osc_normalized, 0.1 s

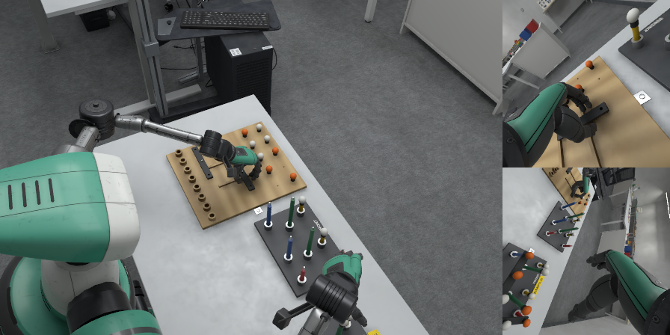R 540 -309 329, 46 -27 -84, 31 94 -13, 96, tips 15 -12 123, 21 106 124, 4 106 125, -13 107 122, -28 104 102. L 585 254 25, -1 0 -100, -100 0 1, 31, tips 15 -23 124, 23 -69 126, 6 -69 126, -10 -40 66, -22 -39 59. Base. Camera 180 -571 1211, 29 56 -78, 89 -45 1

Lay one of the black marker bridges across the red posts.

[0.000, 0.000, 0.000, 0.000, 0.000, 0.000, -1.00, 0.000, 0.000, 0.000, 0.000, 0.000, 0.000, 0.000, 0.000, 0.000, 0.000, 0.000, 0.000, 0.000, 0.000, 0.000, -0.001, 0.000, -0.002, 0.001, -0.006, 0.000, 0.55, 0.001, -0.008, 0.000, 0.000, 0.010, 0.000, 0.000, 0.010, 0.000, 0.000, 0.000, 0.000, 0.000, 0.000, 0.000, 0.000, 0.000, 0.000]
